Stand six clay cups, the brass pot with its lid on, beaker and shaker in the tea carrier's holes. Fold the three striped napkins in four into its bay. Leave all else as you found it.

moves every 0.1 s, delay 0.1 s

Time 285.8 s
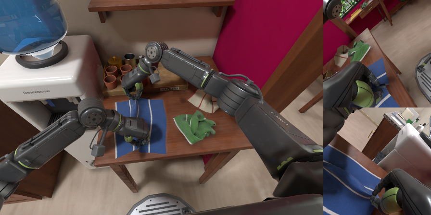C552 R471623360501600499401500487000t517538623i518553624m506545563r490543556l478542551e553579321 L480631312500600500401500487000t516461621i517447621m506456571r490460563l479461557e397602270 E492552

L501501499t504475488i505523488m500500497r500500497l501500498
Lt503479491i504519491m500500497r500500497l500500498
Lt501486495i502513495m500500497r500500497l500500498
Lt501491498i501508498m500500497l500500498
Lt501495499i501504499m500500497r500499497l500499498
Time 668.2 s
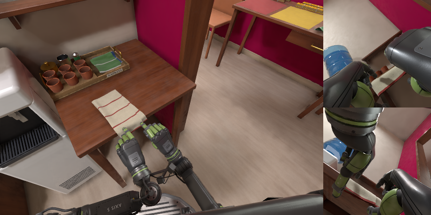C552 R482639332429508570490400501031t515515625i515579625m506544574r490540566l479539560e551631240 L466638323456548575524588458047t515495624i515411625m507456574r490460566l479461560e423627246 E492552

R497498505t500498500i500502500 L498496503t500504500i500496500
R495498506 L495495506
R494499508e500501510 L492496511500501499500t500501500i500499500
R492498510e500501513 L487497517
R492497512t500502500i500499500e499501514 L484497520t500499500
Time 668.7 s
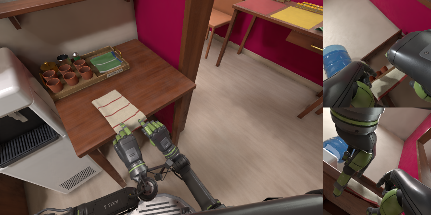C552 R479638336429508570490400501034t515513625i515580625m506544574r490540566l479539560e550631244 L463636328457550575525587457052t515499624i515407625m507456574r490460566l479461560e421626247 E492552

R493496509t500501500e498500510 L488497515t501489501i501509501m500500499r500500499l500500499
R497495505 L494496508t500495500i500504500m499500500r500501500l501500500
R500495500t500508499i500493499m500500499r500500499l500500499 L499495501i500503500r500501500
R501495498t500503500i500496500m500499500r499500500l500499500 L501496497t500495500i500505500m500500499r500500499
R502496498t501513498i501487498m500500499r500500499l500500499 L502497496t501479498i501520498m500500497r500499498l500500498
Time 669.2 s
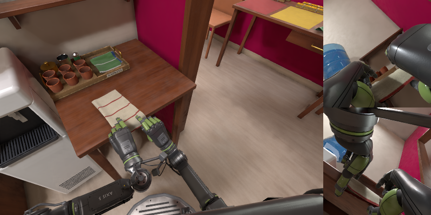C552 R477636338429508570490400501026t515519624i515575625m506543574r490540566l479539559e550631246 L460635331457550575525587457042t515492624i515414626m506456574r490460566l479461559e418625249 E492552

R502496498t500499500i500500501m500500501r500500501l500500501 L503497496t500496500i500503500m501500500r500499500l499500500
R502496498t500508499i500493499m500500499r500500499l500500499 L503496496t500497500i500503500m500500501r500500501l500500501
R502496498t499497501i499502501m500500501r500500501l500500501 L503496497t500504500i500495500m500500502
R502496498t500503500i500496500m500500499r500500499l500500499 L503497496t500502500
R502495498t500498501i500502501m500500501r500500501l500500501 L503496496t500501500i500501500
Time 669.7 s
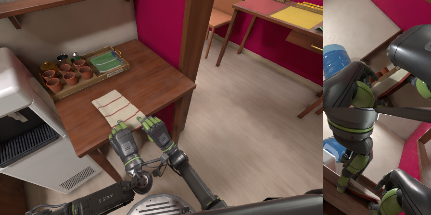C552 R478634337429508570490400502019t515523624i515571625m506543574r490540566l479539559e551631245 L461633329457549575525587457032t515485624i515421625m506456574r490460566l479461560e419625248 E492552

R502496498i500501500 L503496496t500493499i500508499m500500499r500500499l500500499
R501496499t500499500i500499500 L503496497t500495500i500504500m500500501r500500501l500500499
R501496499t500506499i500493499m500500499r500500499l500500499 L503495497t500490499i500508499m500500499r500500499
R501496499t500503500i500497500m500501500r500500499l501500500 L503494497t501480496i502519496m500500497r500500497l500500498
R501496498t501512498i501490498m500500499r500500499l501500499e496500495 L502495497t500496500i500505500m500500499r500499500l500500501
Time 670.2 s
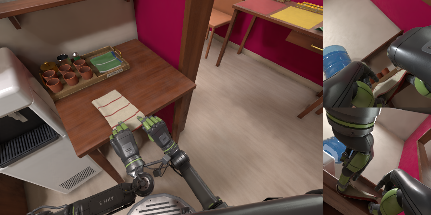C552 R479632336429508570490401501014t515526624i515567625m506543574r490540566l479539559e552631243 L462631328457550575525587457013t515473623i516433624m506456573r490460565l478461558e420626248 E492552

R501496499t500501500i499500500m500500501r500500501l501500500e494500495 L502495497t501487497i501513497m500500499r500500499l500500499
R501496499t500507498i500492498m500500499r500500499l500500499 L502495497t500503501i499497501m500500502r500500502l501500501
R501496499t499496501i499504501m500500501r500500501l500500501 L502495498t500506502i499495502m500500502
Rt500502500i501498500m500500499r500500499l500500499 L502496499t499508503
R501498500t500496501i500504501m500500501r500500501l500500501 L501497499l500500501
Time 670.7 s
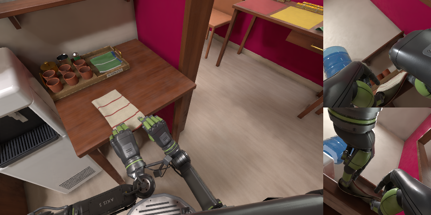C552 R479631336429508570490400501009t515530624i515564625m506543574r490540566l479539559e551631242 L463629326457550575525587457013t515473624i515434625m506456574r490460566l479461559e420626247 E492552

Rt500498501
R500499500
hold
hold
L503499497t500501500i500498500
R499499501t500502499 L505499494500500501500t500504500i500496500
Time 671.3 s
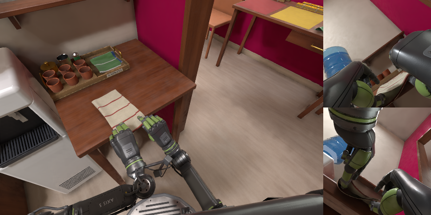C552 R479630336429508570490400501012t515528625i516565625m506543575r490540566l479539560e551631241 L464628326457549575525587457015t515474625i515433626m506456574r490460566l479461560e420626247 E492552

R498498502t500507498i500496499m500500499r500500499l500500499 L508499491i500496500e507504493
R498498503t500502500i500498500m499500500 L508500490501500501500t500504500i500496500
R498499503t501510498i501491498m500500499 L506502492t500504500i500496500
R498499502t500500501i500499501m500500501 L504504495t500504500i500496500
R498499502501500500500t501509497i501491497m500500499 L503505497t500505500i499495500
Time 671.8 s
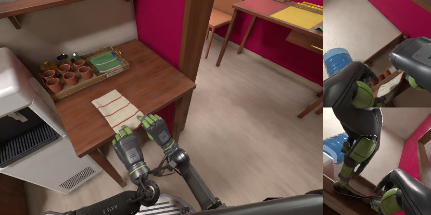C552 R478630337429508570490400501000t516536623i516559624m506543574r490540566l478539559e550631243 L467629322456548576524588458024t515480625i516426626m506456574r490460566l479461560e423627244 E492552

R499499502t499497501i499502501m500500501r500500501e503500505 L503505497e505502492
R499500502t500505499i500496499m500500499r500500499e504500505 L501505499t500505500i500495500
Rt499496502i499503502m500500501r500500501 L500504501
R500500501t501506498i501494498m500500499r500500499 L499504502t500505500i500495500
Rt500497501i500503501m500500501r500500501 L498505503t500504500
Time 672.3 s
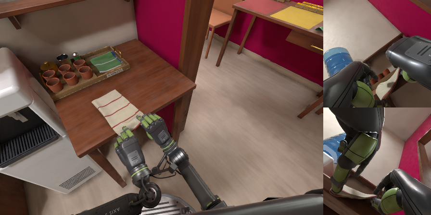C552 R478630338429507570490400501000t515537623i516557624m506543574r490540566l478539559e550631244 L467632321456548576524588458034t515487625i515419626m506456574r490460566l479461560e424628242 E492552

R500500501i500502501 L498505503t500506500i500495500
Rt499495502i499504502 L498504503i500496500
R500499501t500510497i501491497m500500498r500501499 L498504502t500505500i500495500
Rt499500500i500499500m500500499r500501500 L498504502t500505500i500495500
Rt500499501 L499503502
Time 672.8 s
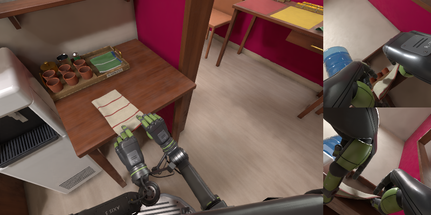C552 R478630338429507570490400501000t515539623i516555624m506543573r490541566l478539559e550631245 L466635323456548576523588458045t515494625i515412626m506456574r490460566l479461560e424628243 E492552

Rt500497501m500500501 L499502502
hold
Rr500499500
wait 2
Rt500504500i500495500
hold
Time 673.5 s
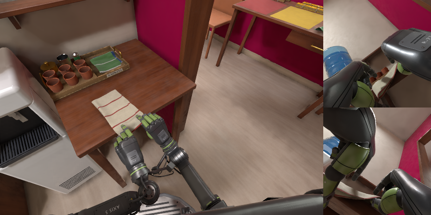C552 R478630338429507570490400501000t515537624i516557626m506543574r490540566l479539559e550631245 L466635323456548576524588458048t515496625i515410626m506456574r490460566l479461560e424628243 E492552

Rt500504500i501495500
Rt500504500i501495499
Rt500505500i501494499
Rt500506500
Rt500507499i501493498
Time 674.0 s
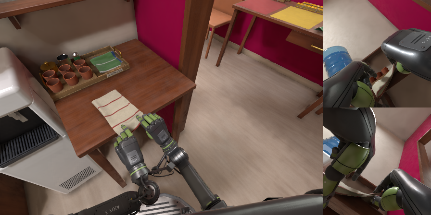C552 R478630338429507570490400501000t515540626i516554626m506543574r490540566l478539559e550631245 L466635323456548576524588458048t515496625i515410626m506456574r490460566l479461560e424628243 E492552

Rt500506498
Rt501512496i502487496m500500498r500501498l500500499
Rt502517493i503482493m500500497r500500497l501500497
Rt502518493i503481493m500500497
Rm500500497r500500497l501501497
Rm500500497r500500497
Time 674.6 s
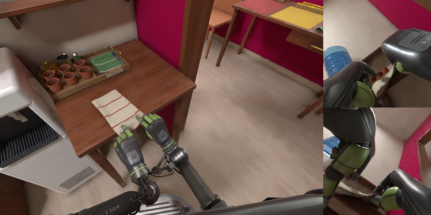C552 R478630338429507570490400501000t516539625i519552626m506543571r491540563l479539556e550631245 L466635323456548576524588458048t515496625i515410626m506456574r490460566l479461560e424628243 E492552

Rm500500497r500500497l500500498
Rm500500497r500500497l500500498
Rm500500497l500500498 Lt500502500
Rm500500497r500501497l500501498 L497499504500500498500t500495500i500506500m500500499r500500499l500500499
Rm500500497l500501498 L492499509499502497500t501500500i500501500m499500500r499500500
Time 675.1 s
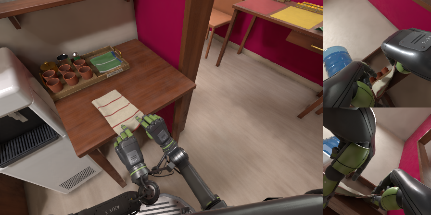C552 R478630338429507570490400501000t516539625i520552626m506543566r491540558l479540553e550631245 L465635324457549576525587458047t515496625i515411626m506456574r490460566l479461560e423628243 E492552

Rr499501498 L488498514499503497500t501490500i501509500m500500498r500500498l500500499
Rm500501498r499501499l500501499 L486497516499503497500t500500499i500499500m500500501r500500501l500500501
L489497513499502497500t500497500i500504500m501500500r501500500l501500500
Rm500501499r500502499 L494497508t500501500i500499500m500500501r500500501l501500501
L498497503t500496500i500505500l501500500
